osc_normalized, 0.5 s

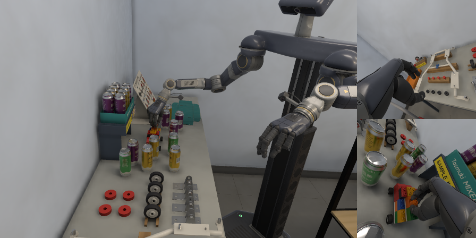R 456 -474 946, 5 -4 -100, 91 41 3, 8, tips 16 33 124, 24 57 125, 6 56 125, -10 43 56, -22 42 51. L 494 268 1192, 37 0 -93, -93 0 -37, 41, tips 15 -19 124, 24 -75 126, 7 -75 126, -10 -40 66, -21 -39 60. Base. Camera 1070 632 1568, -52 -75 -42, -84 54 6

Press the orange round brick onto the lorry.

[-0.003, 0.005, 0.004, -0.039, -0.060, 0.000, 1.00, 0.000, 0.000, 0.000, 0.000, 0.000, 0.000, 0.000, 0.000, 0.000, 0.000, 0.000, 0.000, 0.000, 0.000, 0.000, 0.000, 0.002, 0.000, 0.000, 0.000, 0.000, 0.13, 0.000, 0.000, 0.000, 0.000, 0.000, 0.000, 0.000, 0.000, 0.000, 0.000, 0.000, 0.000, 0.000, 0.000, 0.000, 0.000, 0.000, 0.000]
